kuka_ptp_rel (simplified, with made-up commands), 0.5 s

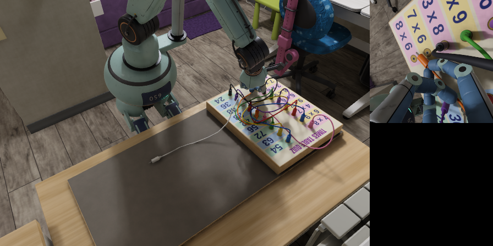R joints -20 22 108 31 50 54, 357 253 76, -26 39 -88, 47 -75 -47, 13, tips 0 29 102, 7 -1 143, -8 -1 143. Torso joints 120. Base. Camera 948 -386 780, -61 34 -72, 54 84 -7

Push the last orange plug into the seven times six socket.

PTP_REL {A1 -3.88, A2 -3.49, A3 -1.02, A4 -7.91, A5 1.79, A6 13.40}
GRIP(23.1)
